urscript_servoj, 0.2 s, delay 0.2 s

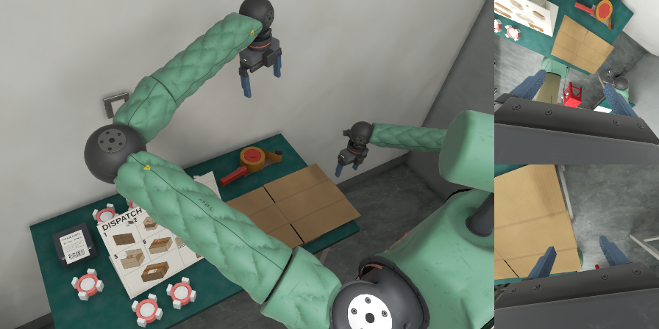R joints 21 65 -44 111 62 -78 44, 603 -444 118, 1 6 -100, -11 -99 -6, 83. L joints 103 25 -85 98 -70 94 -97, 724 -54 645, -11 -11 -99, 14 -99 9, 110. Torso joints 910. Base. Camera 5 567 1375, 51 -41 -75, -59 -81 5
servoj([0.3684, 1.1399, -0.7731, 1.9423, 1.0893, -1.3578, 0.7655]) # right
rq_move(64) # right
servoj([1.7918, 0.4407, -1.4819, 1.7070, -1.2198, 1.6391, -1.6956]) # left
rq_move(0) # left
set_torso([0.910])
set_base([0.000, 0.000, 0.0000])

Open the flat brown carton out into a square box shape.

servoj([0.3625, 1.1322, -0.7789, 1.9311, 1.0746, -1.3462, 0.7631]) # right
rq_move(141) # right
servoj([1.6380, 0.5952, -1.4208, 1.9125, -0.9768, 1.3281, -1.2086]) # left
set_base([0.000, 0.000, -0.0005])
